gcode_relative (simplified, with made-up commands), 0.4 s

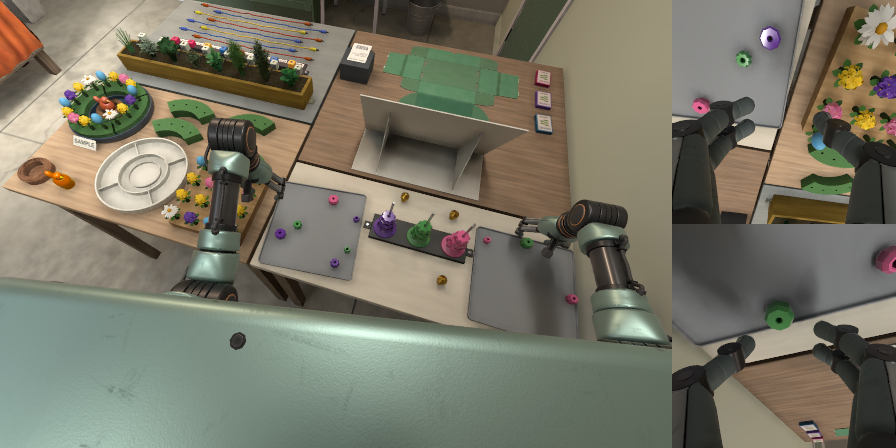R 496 -530 68, 26 -12 -96, 43 90 0, 54, tips 0 -36 146, 12 35 147, -12 35 146. L 502 239 171, 12 0 -99, 0 100 0, 54, tips 0 36 146, 12 -35 147, -12 -35 147. Base. Camera 115 5 815, 43 5 -90, 10 -99 0

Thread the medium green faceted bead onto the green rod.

T1 G91 G1 X-1.5 Y-8.1 Z-6.8 A-0.2 B-0.3 C1.5 S54.3
T2 G91 G1 X0.3 Y-0.3 Z-0.1 A0.0 B0.0 C0.0 S54.8
